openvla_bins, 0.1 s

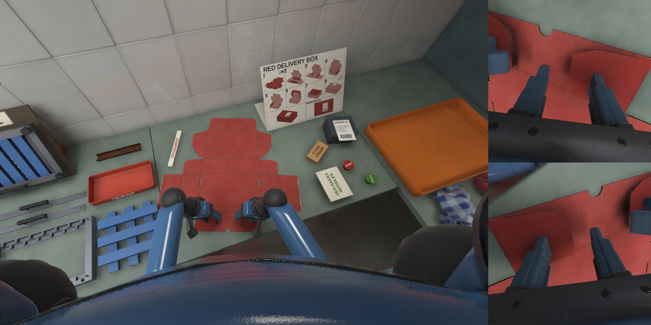R -1 213 860, -43 43 79, -90 -22 -37, 50. L -122 213 860, 42 44 79, -91 20 38, 50. Base. Head -5 61. Camera 888, 0 -49 -87

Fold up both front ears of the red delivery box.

128 128 128 128 128 127 136 129 128 128 128 128 128 135 128 128 128 128 128
